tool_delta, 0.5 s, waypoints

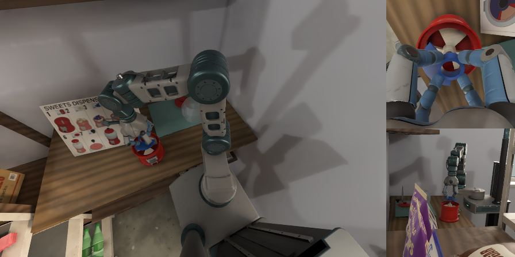R -239 532 303, -1 100 1, 63 0 77, 40, tips 0 -29 157, 30 0 157, 0 30 157, -30 0 157. Base. Camera 706, 0 83 56, 100 0 0

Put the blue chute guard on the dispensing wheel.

R500496502501500499485t500508497i486500494m500484493r515500493 B500500500
